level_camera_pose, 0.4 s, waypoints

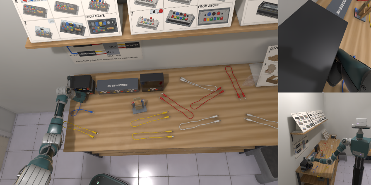R -570 1259 562, -42 89 20, 90 43 1, 0, tips 11 37 105, 19 56 108, 7 45 62, -10 42 56, -22 41 51. Base. Camera 1276, -9 91 42, 100 10 0
R358815390458589520590543501000t500500500i500500500m500500500r500500500l500500500 B500500500

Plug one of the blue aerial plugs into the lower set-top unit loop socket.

R359814393458588521590543502000t510519488i505480485r499501500l500501500
